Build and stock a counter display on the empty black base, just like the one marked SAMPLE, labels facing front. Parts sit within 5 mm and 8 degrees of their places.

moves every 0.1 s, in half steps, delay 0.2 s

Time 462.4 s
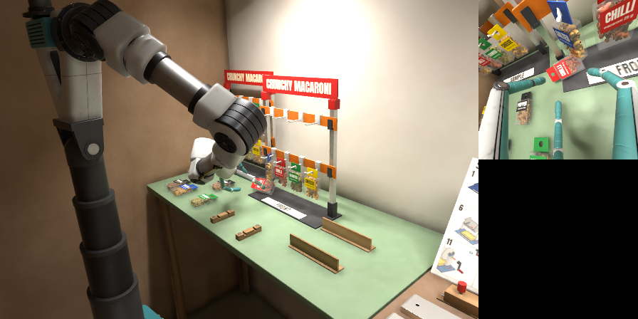C518 R498625558541564564503570428088t500462699i565538699m468519700e496540435

hold
hold
R509502508
R519504517497502500500
R530506524
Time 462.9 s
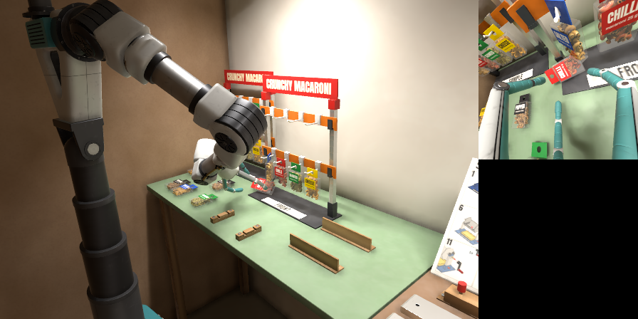C518 R499625559541565564503570428088t500462699i566538699m468519700e496541436

R533508526496502502500
R533508526496502502500
R531508525
R525510523497502500500
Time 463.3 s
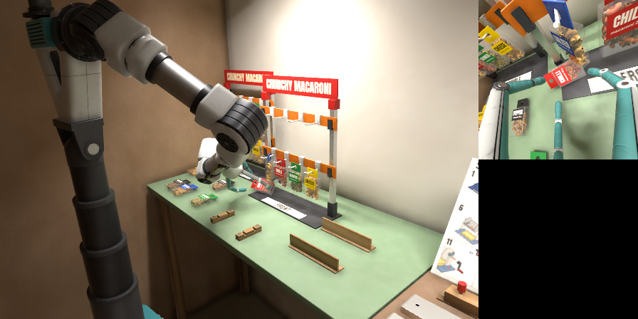C518 R503627562541565563502569427088t500462699i565538699m468519700e497541439

R520510520
R514512518
R511512515
R508514515
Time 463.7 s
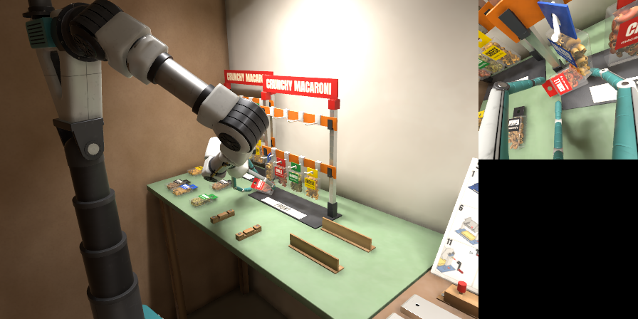C518 R508629566542567562501568426088t500462699i566538699m468519700e498542442

R506512514
R505508510
hold
R499500501
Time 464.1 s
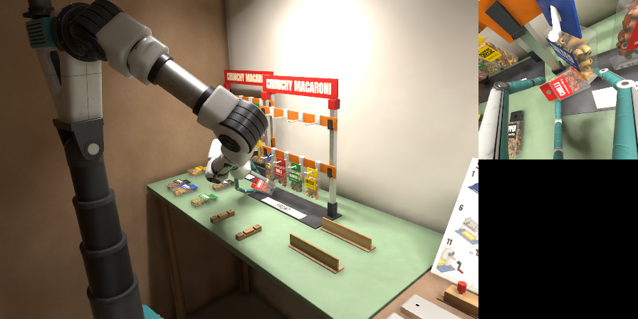C518 R510631568542567562501568426088t500462699i566538699m468519700e497543445

hold
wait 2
Rt500506500i492496501m506496500
hold
Rt500506500i493496501m506497500
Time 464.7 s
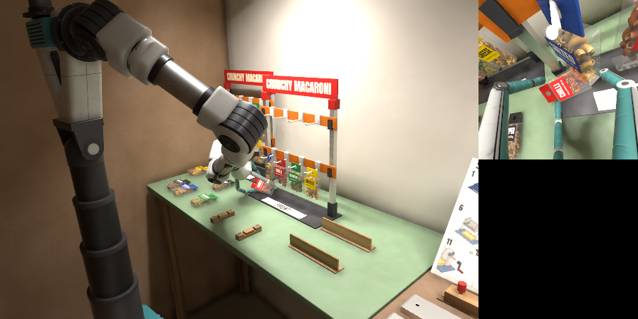C518 R511632569542567562501567426088t500462699i566538699m468519700e497543445

Rt500506500i494496500m506497499
Ri492495501m507497499
Rt500506500i492494501m508497499
Rt500508499
Rt500509498m509497498
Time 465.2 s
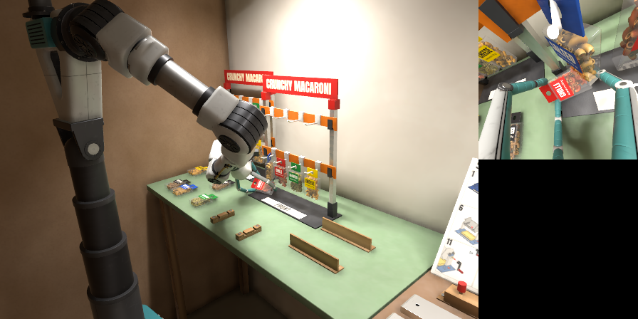C518 R511632569542567562501567426076t500469700i560535700m473515700e497543445

Rt500509498
hold
hold
R487496491
R473494482
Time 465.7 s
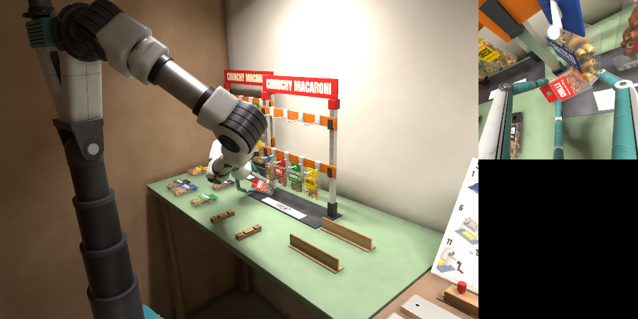C518 R511632569542567562501568426075t500470700i561535700m474516700e497543445

R457494470
R447494463500500500500
R442492459
R440490460
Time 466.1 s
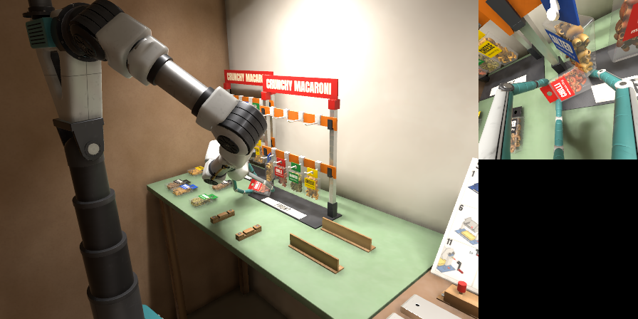C518 R507632566542567562501567426075t500471700i562535700m474517700e497543444

R437480460
R437466462
R443454468501504501500
R450444474506508503500
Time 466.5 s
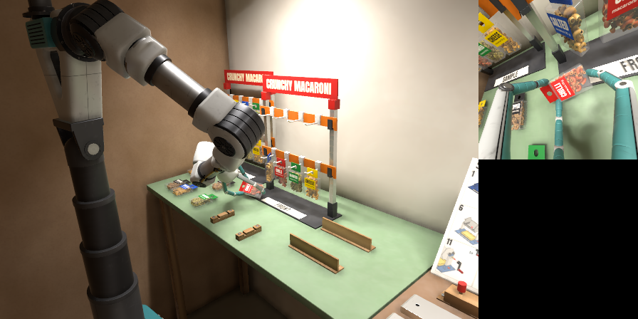C518 R497630559541567562501567426075t500471700i562535700m474517700e495544439

R465434482512514505500
R478420488519524509500
R488396495528534514500
R491378498536544519500e496494480
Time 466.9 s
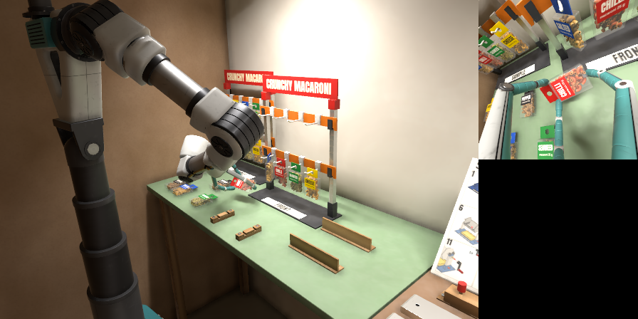C518 R491621555543566562496570429075t500471700i562535700m474517700e494543435

R494364500542550522500
R496364499547552523500
R497368500549550523500
R497374500552550523500
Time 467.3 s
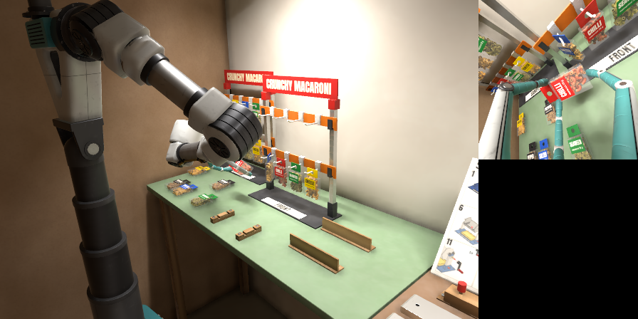C518 R490602555551559563473580447075t500471700i562535700m474517700e493542432

R497384500554548524500
R497390500555546522500
R497400500557544524500
R497410500558544522500
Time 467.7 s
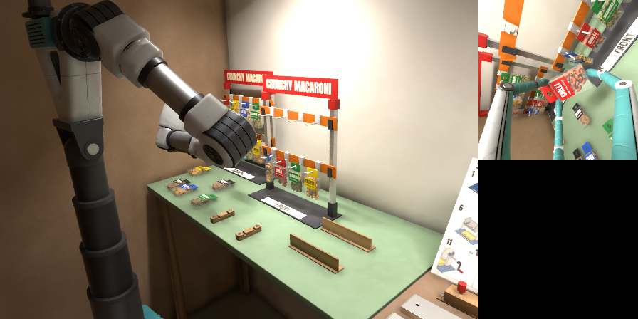C518 R491582555561549563452585480075t500471700i562535700m474517700e490546432

R497426500561542522500
R497442500561540522500
R497460500562536521500e462534504
R499476501562532521500
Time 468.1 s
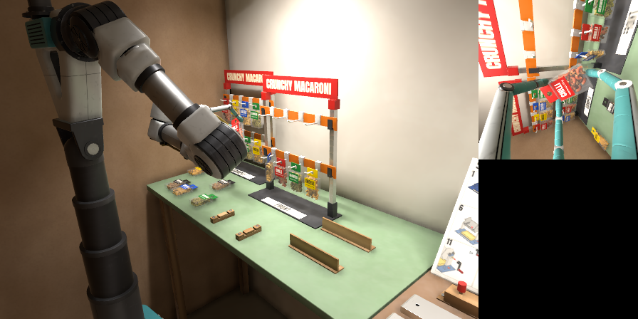C518 R492568555570538561441578519075t500471700i562535700m474517700e485553434

R501488501556526515500
R506494503547522513500
R519498503537516506500
R530502505530510503500
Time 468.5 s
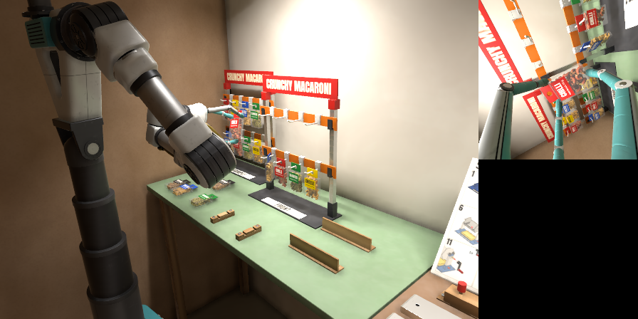C518 R492564555576526559439560552075t500471700i562535700m474517700e479559435

R540504506521506497500
R541504505
R529502504505502497500
R514500502503500497500
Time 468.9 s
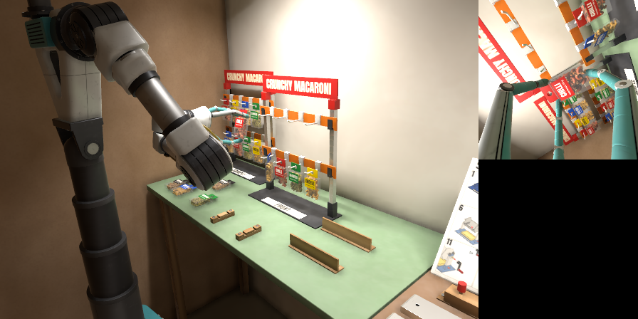C518 R498564556580518558442550565075t500471700i562535700m474517700e477560434

R504498501
hold
hold
hold
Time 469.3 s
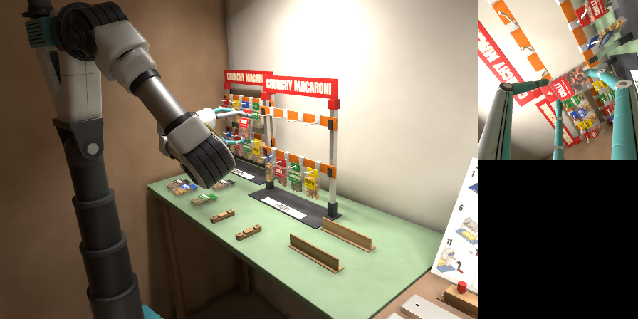C518 R501564556580516558443549566075t500471700i562535700m474517700e478558433

R511496488
R523496475501500501500
R535496464
R538496464
R532498473501500501500
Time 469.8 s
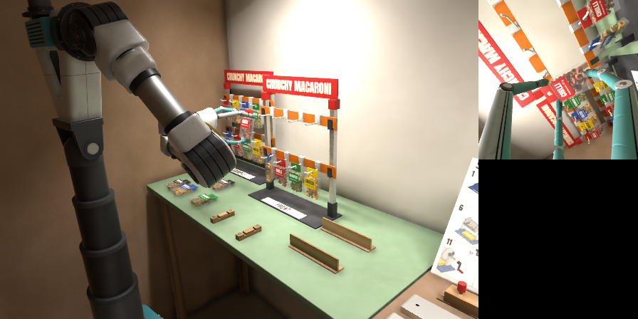C518 R503564555580516558443549566075t500471700i562535700m474517700e479556431

R523498483
R514500494
R508502500501502499500
R509506505503502497500
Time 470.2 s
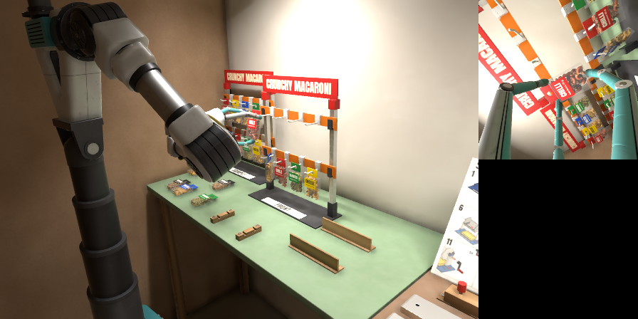C518 R508564550580516558442548566075t500471700i562535700m474517700e482551425

R512508511505500494500
R515512513508500488500e507496504
R518514516510500485500
R519514517512500484500
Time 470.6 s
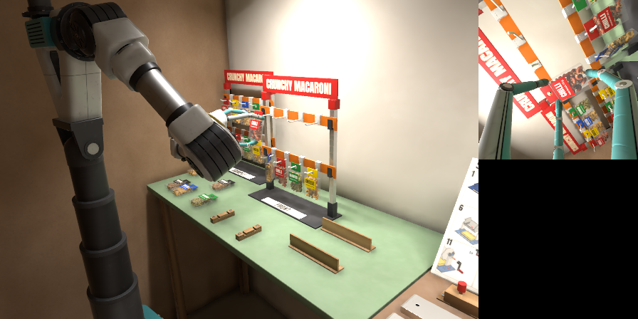C518 R510565550580514558443548567075t500471700i562535700m474517700e482551425

R522512520513500482500
R522512520513498482500
R524510521513498482500
R522510517512498484500
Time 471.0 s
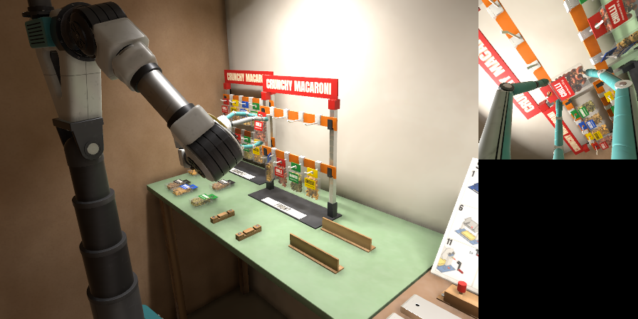C518 R514566553581504558447548570075t500471700i562535700m474517700e483552427

R516510515509500487500
R508508509505500491500
hold
R499500501
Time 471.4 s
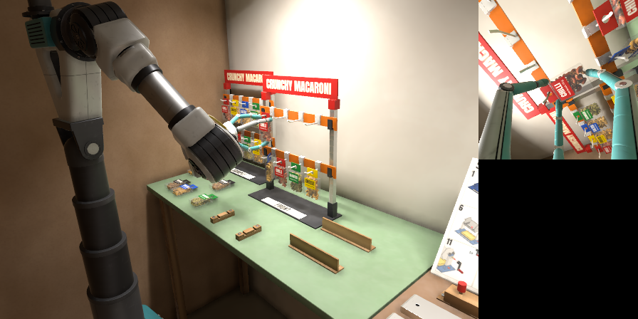C518 R518568556581493559451548573075t500471700i562535700m474517700e483553430

hold
hold
Rt500494500i504502500m494503500
Ri505503499
Rt500493500i506503499m494504500
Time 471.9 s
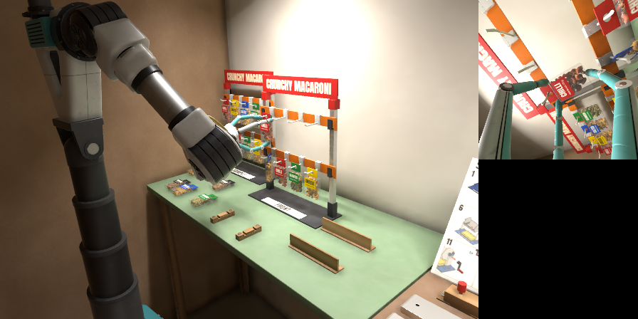C518 R519568557580491559452548573075t500471700i562535700m474517700e482554431

Rt500494500m496502500
Rt500497500i500501500m498500500
Ri499500501m500499500
Rm500499500
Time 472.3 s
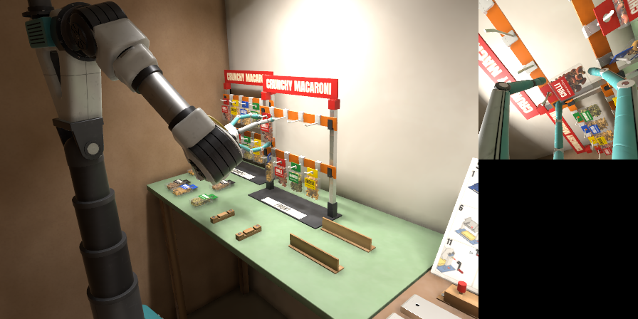C518 R519568557580491559452548573090t500463700i568538699m468521700e482554431

Rt500501500i499499500m500499500
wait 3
R481496488
R463496475
R447494463
R442490459
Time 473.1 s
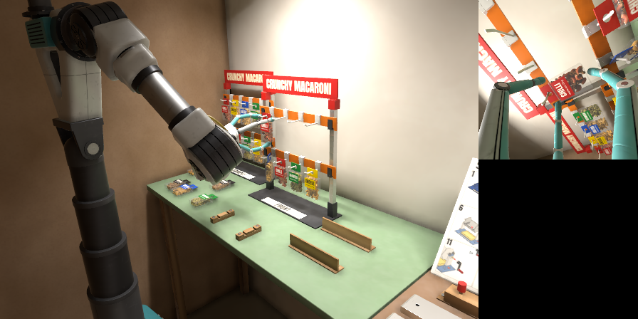C518 R518568556581491559452548573089t500462700i566538699m467519700e482554431

R444494466500500503500
R449500476498500509500
R454512491492500517500
R456524507487500529500e489510501
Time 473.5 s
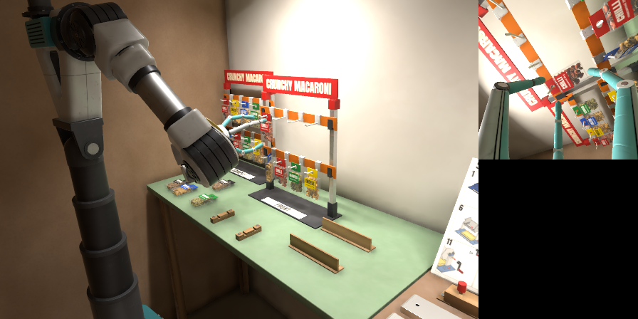C518 R510568551580492559452548573089t500462700i566538699m467519700e480554426

R455540524483500543500
R450552538478498555500
R439562553474498562500
R427566564471500565500
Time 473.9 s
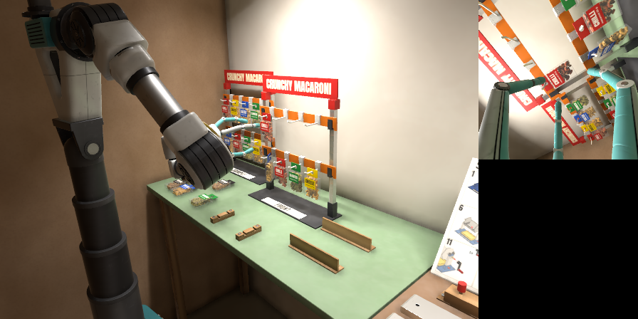C518 R504572550581506559445545571089t500462700i566538699m467519700e477556426

R412568580470502567500e459564603
R402568592468502568500e452568629
R392568602468502568500e446562648
R388568607468502568500
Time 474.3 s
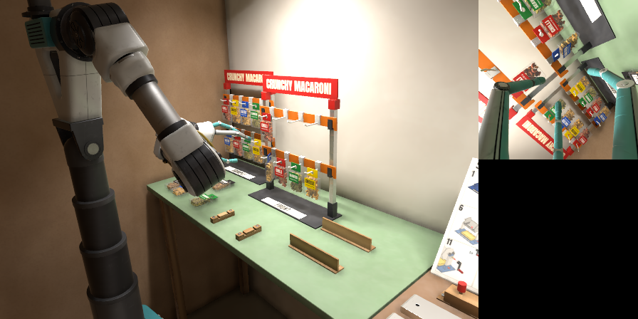C518 R494585559573541555432533565089t500462700i566538699m467519700e472564437

R389566610468504568500
R392566615468504566500
R399562622470504564500
R405558630472504561500
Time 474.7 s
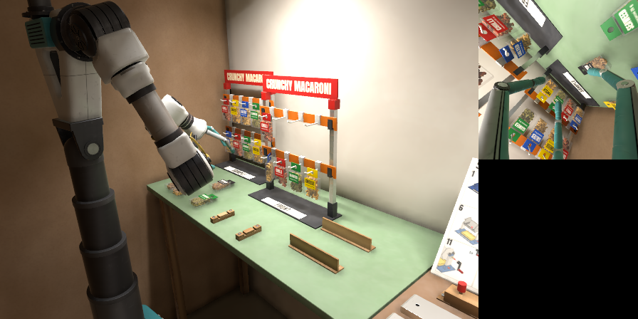C518 R477599575553572544424517563089t500462700i566538699m467519700e462574461

R411550638472504558500
R417546643473504554500
R426538651476504551500
R434532652478504545500
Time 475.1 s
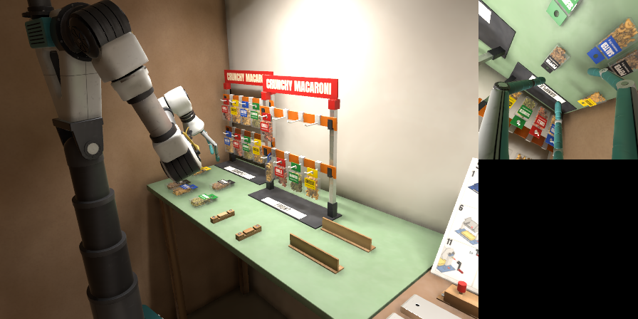C518 R460610594526592530423502563089t500462700i566538699m467519700e452574488

R444522643482504538500
R453516627486502531500
R467510600491502522500e488412610
R477506571495502514500e504428579
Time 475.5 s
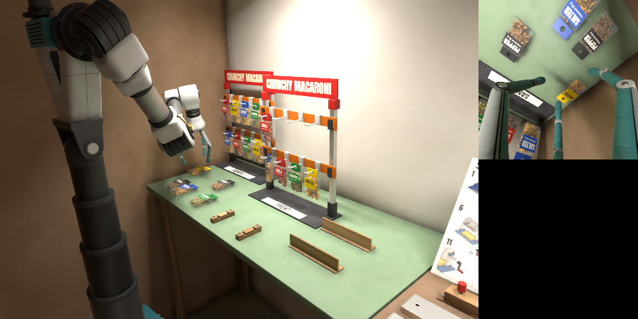C518 R448617617502599516425491566089t500462700i566538699m467519700e444563516

R490502542
hold
hold
R499496501500500500500
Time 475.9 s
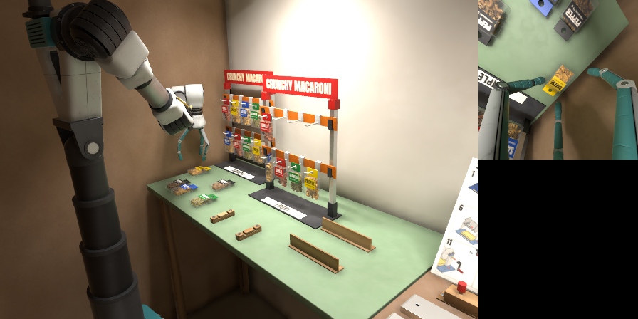C518 R443619630493599511427487567089t500462700i566538699m467519700e443551530

hold
hold
hold
Rt500502500i493496501m493504500
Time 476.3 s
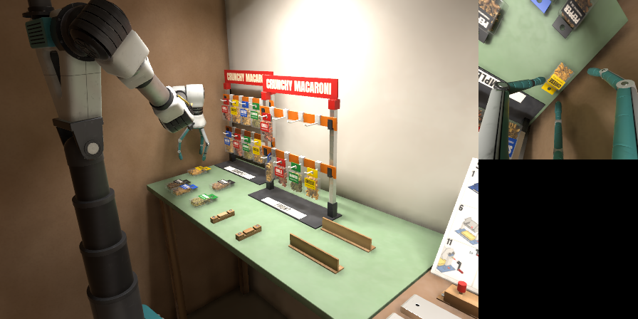C518 R443619631492599511427487567089t500462700i566538699m467519700e443550531

hold
Ri493497501m493504500
Ri496498500m494503500
Ri497498500
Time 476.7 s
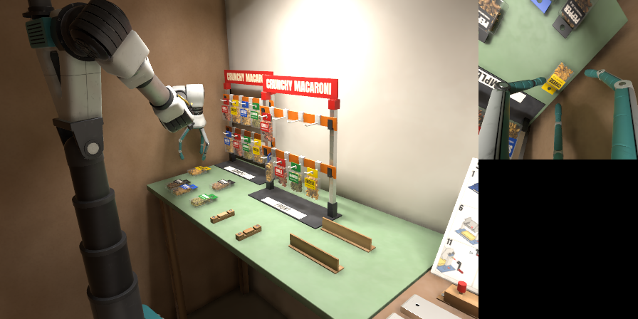C518 R443618631492599511427487567088t500464700i560534700m461523700e443550531

Ri497498500
Ri498499500
Ri498499499
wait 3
R496518502
R493536505500498500500
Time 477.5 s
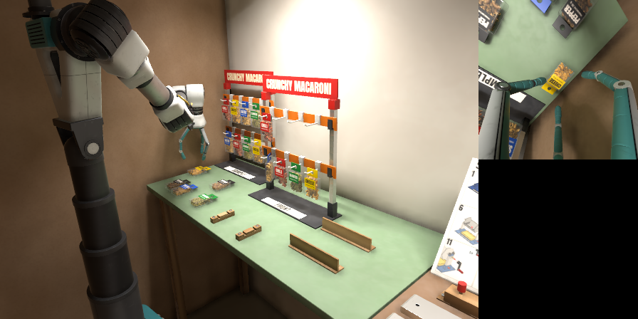C518 R443618631492599511427487567087t500464700i554531699m456525700e443550531

R493554507
R493562507
R495562506
R493558505503498500500
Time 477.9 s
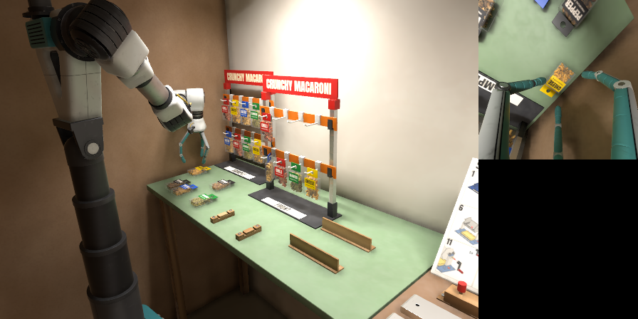C518 R442624632492599511426487566087t500464700i554531699m456525700e442549532

R496548502
R497540500
R499526499
hold
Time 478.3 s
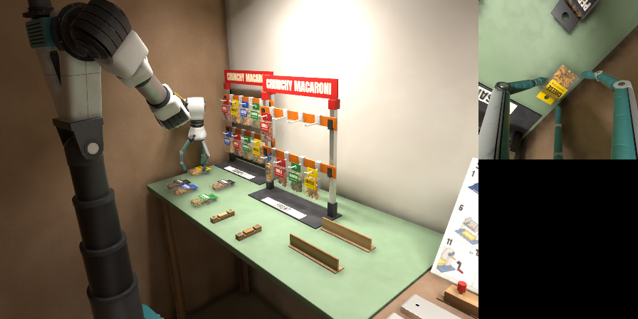C518 R442633633492599511426486566087t500464700i554531699m456525700e440548534

hold
hold
hold
Ri494497500m505497500
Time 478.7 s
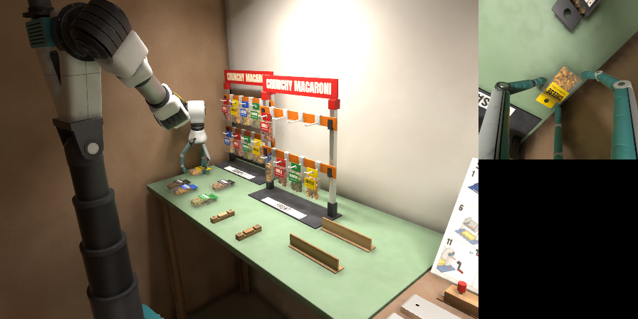C518 R442636633492599512426486566087t500464700i554531699m456525700e439548534

hold
hold
hold
hold
hold
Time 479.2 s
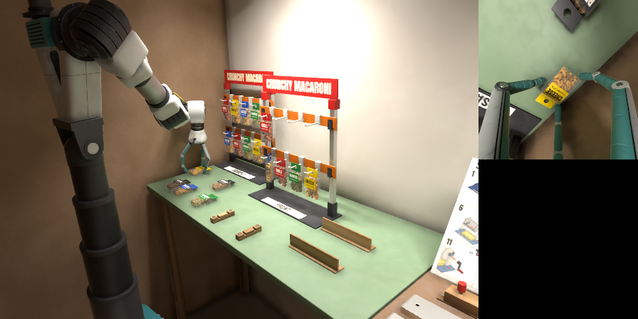C518 R442636633492599512426486566079t500464700i549529699m461523700e439548534

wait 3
Rt500506500i492495500m507496500
hold
Rt500506500i492495500m508496499
Rt500506500i492495500m509496499
hold
Ri491496500m508496499
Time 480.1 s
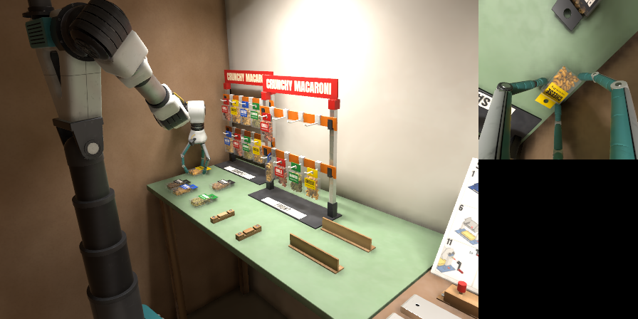C518 R442636633492599512426486566075t500467700i547527700m462521700e439548534

Rm507497499
Rm507498499
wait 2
R496476499
R497454497
R500436494
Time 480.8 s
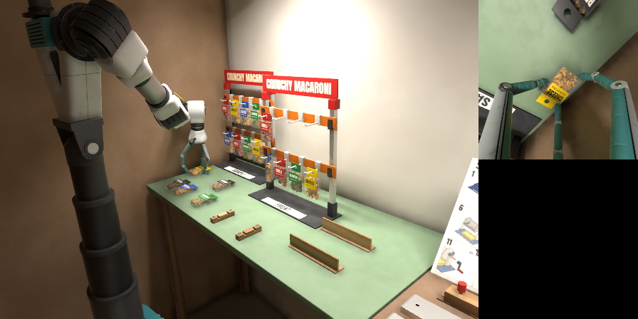C518 R442636633492599512426486566074t500468701i548527700m463521700e439548534

R502432486503500497500
R506438473504500493500
R510444456508500488500
R517446430513502482500
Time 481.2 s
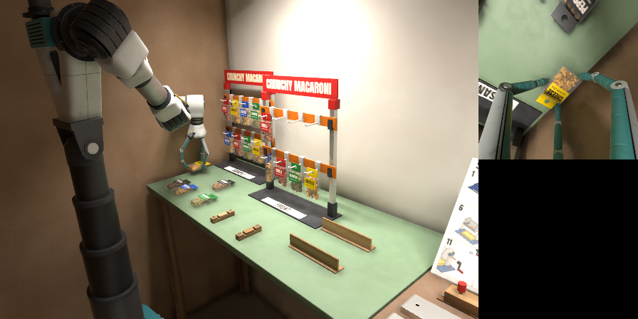C518 R442628632492599512426486566074t500468701i548527700m463521700e441550532

R524442407518502476500
R533436382524502470500
R538430365526500467500
R544428357526500465500
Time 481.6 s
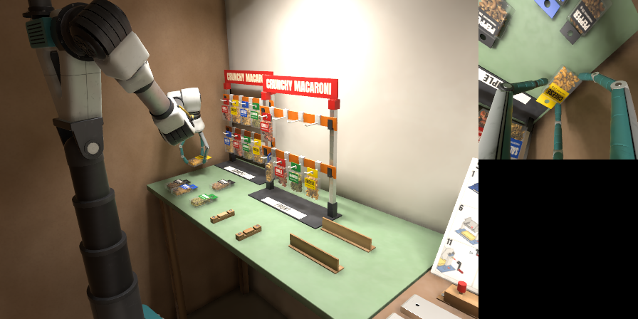C518 R445620624500598519425488565074t500468701i548527700m463521700e445560519

R548428356526500465500
R557432358526502465500
R561436359526502465500
R567438362525502466500
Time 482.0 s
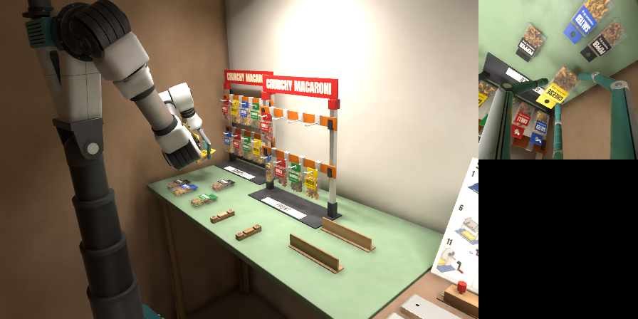C518 R454609604518593533423492564074t500468701i548527700m463521700e453572495

R569440363525502466500
R572440366525502466500
R573442364525502466500
R576444367525500466500
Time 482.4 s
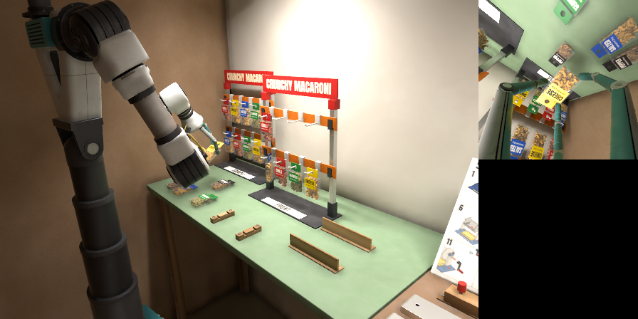C518 R466598583535582546423497564074t500468701i548527700m463521700e461574469

R582446369526502465500
R588452372529502462500
R592456376530502460500e544376306
R591460386530500460500e541362325
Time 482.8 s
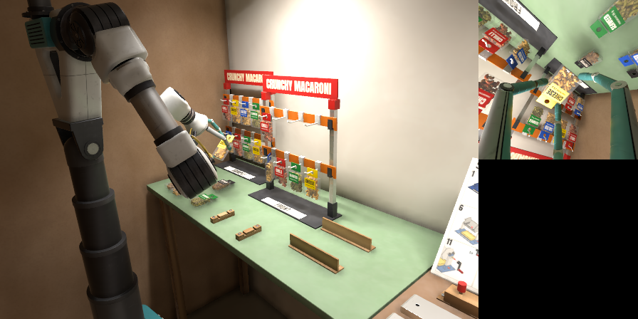C518 R479589562549567556423502564074t500468701i548527700m463521700e468567439

R586466397529500462500e539360355
R573476418525498466500e532376392
R564482437520498472500
R560490460516500476500
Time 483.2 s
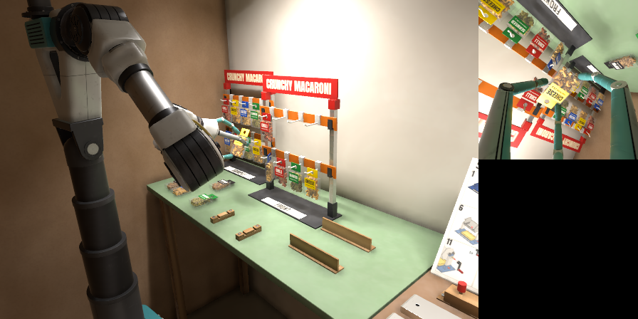C518 R496581544561546564426507566074t500468701i548527700m463521700e475548411

R560496478514500481500
R556500494510500485500
R548502503508500488500
R530502505
